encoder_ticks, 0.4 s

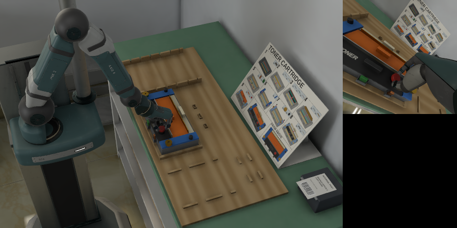R joints -85 22 138 -17 3, 81 427 86, -3 -1 -100, 13 99 -1, 9, tips 15 31 124, 16 64 125, 7 45 63. Torso joints 673. Base. Camera 1244 47 1386, -66 24 -71, 34 94 0
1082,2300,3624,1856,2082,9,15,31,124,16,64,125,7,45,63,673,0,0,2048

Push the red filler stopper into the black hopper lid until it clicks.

1082,2303,3626,1850,2081,0,17,52,117,19,44,118,7,45,63,674,0,0,2048
